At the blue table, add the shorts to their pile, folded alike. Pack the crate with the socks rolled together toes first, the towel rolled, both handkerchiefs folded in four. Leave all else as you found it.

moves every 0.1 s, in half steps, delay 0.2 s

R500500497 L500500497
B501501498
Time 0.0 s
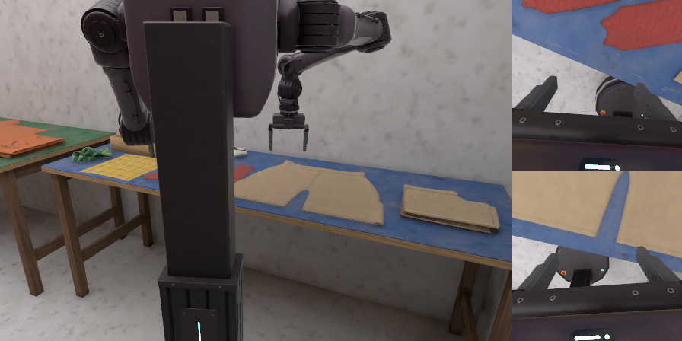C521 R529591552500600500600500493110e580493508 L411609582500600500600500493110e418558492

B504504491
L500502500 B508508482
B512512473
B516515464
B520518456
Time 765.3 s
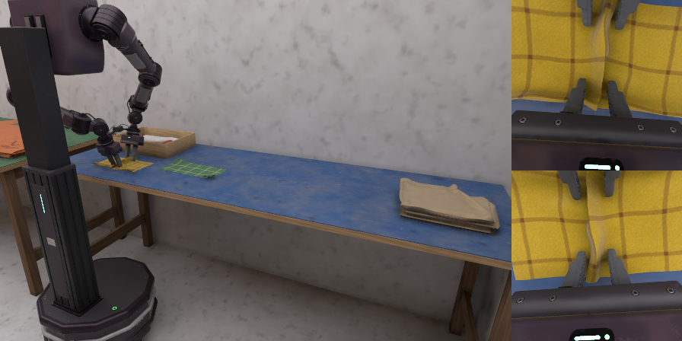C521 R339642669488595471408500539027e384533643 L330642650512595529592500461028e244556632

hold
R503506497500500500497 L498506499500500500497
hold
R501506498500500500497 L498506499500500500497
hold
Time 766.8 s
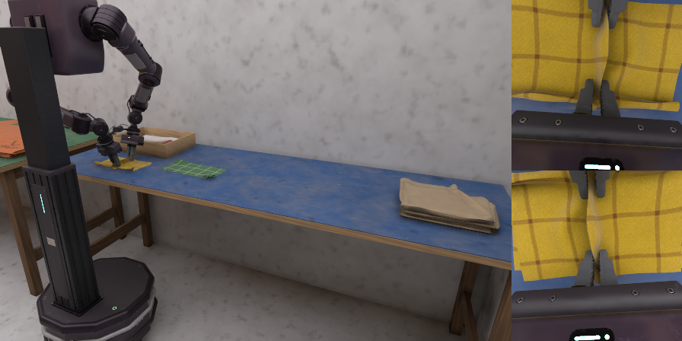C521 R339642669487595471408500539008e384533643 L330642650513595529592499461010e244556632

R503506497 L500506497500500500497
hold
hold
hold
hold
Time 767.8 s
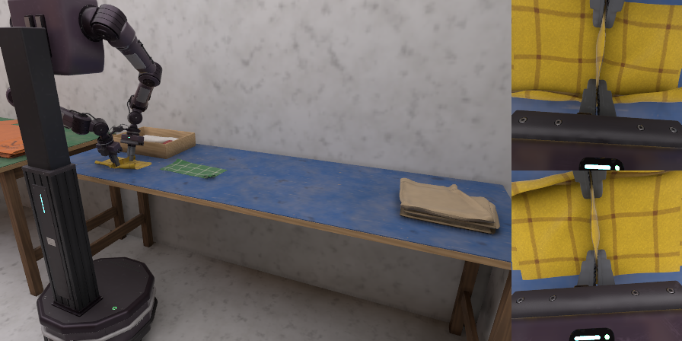C521 R339642669487595471408500539003e384533643 L330642650513595528592500460003e244556632

hold
hold
hold
hold
hold
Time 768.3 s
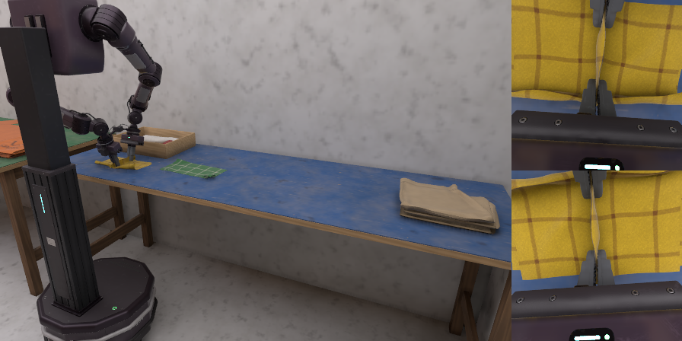C521 R339642669487595471408500539003e384533643 L330642650513595528592500460003e244556632

hold
hold
hold
L498506499500500500490
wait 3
R503504497 L500504497
R503500497 L500500497
R501496498 L498496499
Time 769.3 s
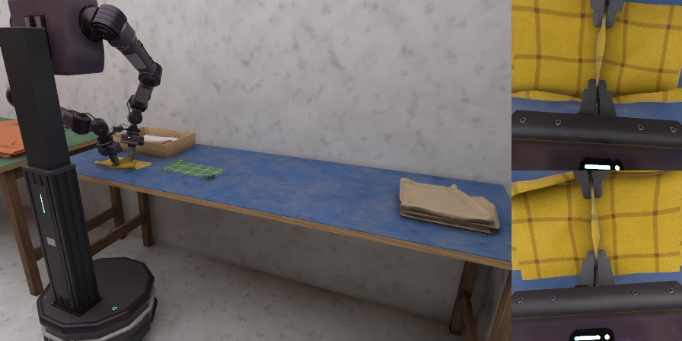C521 R339642669487595471408500539003e384533643 L330642650513595528592499460003e244556632

R500490497 L498492499
R500484497 L500488497
R500482497 L500484497
R500480500 L500478500
R500476500 L500476500
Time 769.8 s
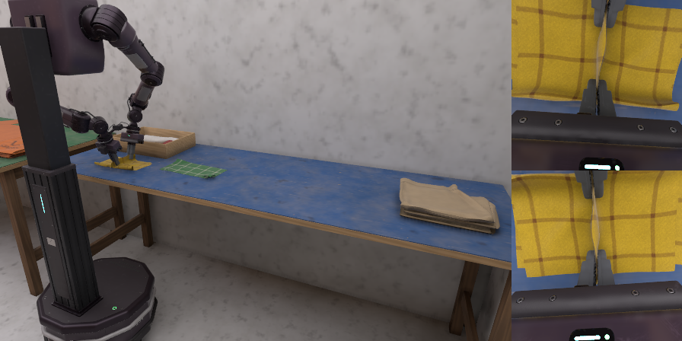C521 R339638669487595471408500539003e387532643 L330639650513595528592499460003e243556633

R498472499 L500474497
R500470497 L500470497
R500468497 L498468499
R501468498 L498468499
R500480500 L500480500
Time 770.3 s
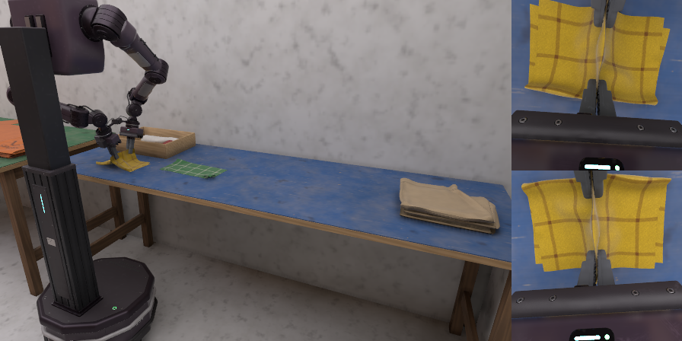C521 R339630669487595471408500539003e392529643 L330630650513595528592499460003e242555637

Re503490505
hold
L500502497
hold
hold
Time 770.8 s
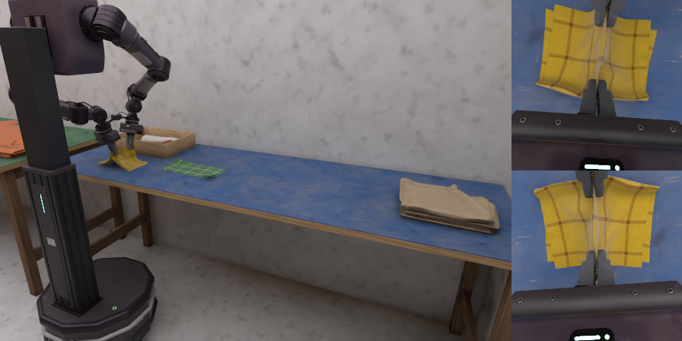C521 R339627669487595471408500539003e393527644 L330628650513595528592500460003e242555638

R498502496 L501502498
hold
L501502498
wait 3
R500494497 L500494497e503500515
R500486497 L500486497e505498522
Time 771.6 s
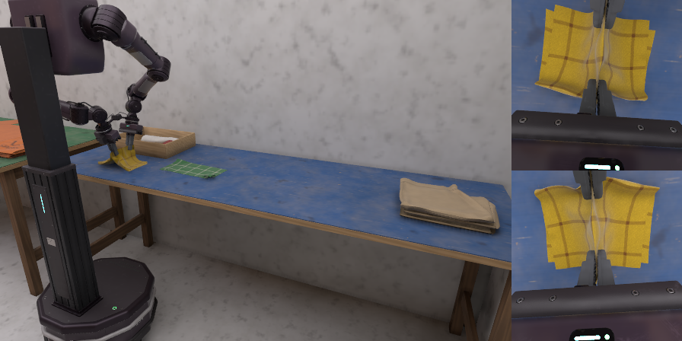C521 R339627669487595471408500539003e393527644 L330628650513595528592500460003e242555638

R500478500 L500478500e508498522
R500472500 L500472500
R500470500e515480507 L500470500
R502470501e513470513 L500470500
R502470501e513466516 L502470501
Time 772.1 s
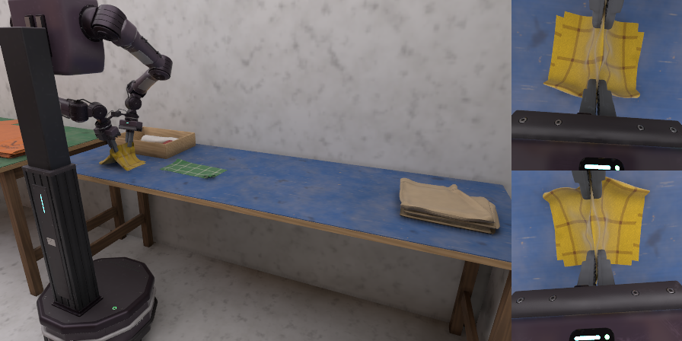C521 R339622669487595471408500539003e396524645 L331622650513595528592499460003e243555645

R500468503e511466515 L503470503
R500468503e510464516 L503470503e533486576
R502470504e507460516 L503470505e531476582
R502472507e506462515 L501472508e522476567
R504472508e506460515 L502472507499500502500e513478547
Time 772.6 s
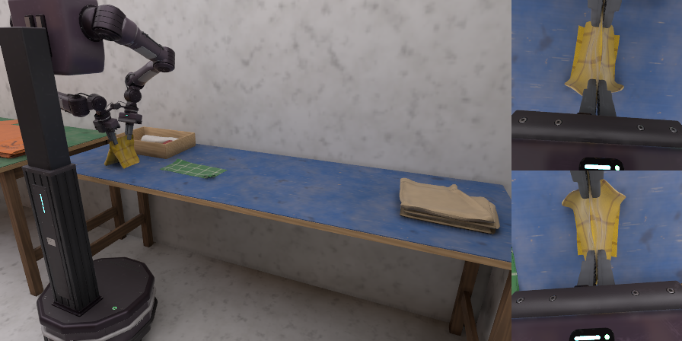C521 R339613670487595471408500539003e399514649 L331613650513595529592500460003e251552662

R505472509e503460515 L504474511e505482535
R506474515e500462513 L506474515e502488523
R504480514e498474509 L505480512e501492514
R502488510e499486504 L504488511e501494508
R502494504 L502494504e499496504
